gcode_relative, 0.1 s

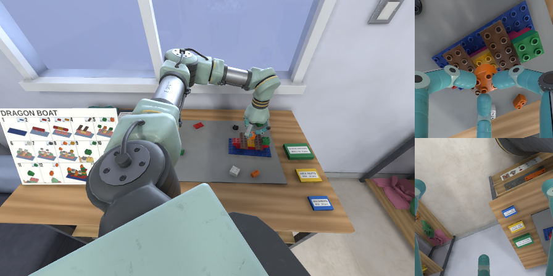R 426 -153 382, 0 0 -100, 0 100 0, 142, tips 0 -82 147, 71 41 147, -71 41 147. L 494 415 103, 0 0 -100, 81 -59 0, 23, tips 0 19 132, 16 -9 133, -17 -9 132. Base. Head 59 46. Camera 67 71 611, 35 60 -72, 86 -51 0

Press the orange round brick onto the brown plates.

T2 G91 G1 X0.0 Y0.0 Z0.0 A0.0 B0.0 C-0.2 S7.4
